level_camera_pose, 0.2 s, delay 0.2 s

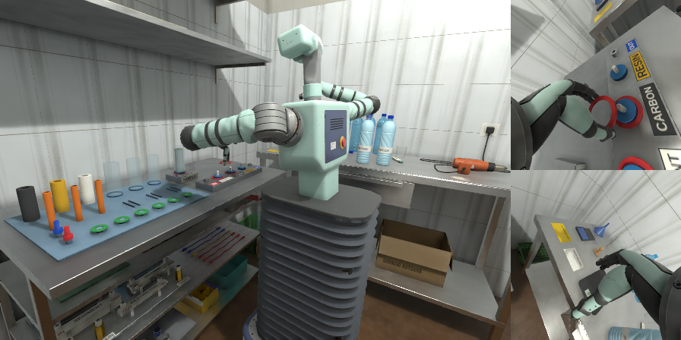R 316 79 1459, 0 100 1, 11 -1 99, 81, tips 13 -10 103, 18 89 104, 3 90 105. L -147 300 1256, 0 100 0, -3 0 -100, 59, tips 13 -4 105, 20 -75 105, 5 -76 105. Base. Camera 393, 1 26 97, 100 -3 0
R579520615500600501511499599081t500500500i500500500m500500500 L463575564500600500497500400059t500500500i500500500m500500500 B500500500

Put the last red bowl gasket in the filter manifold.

L480575582500600500497500400044t500490500i500504500m500506500
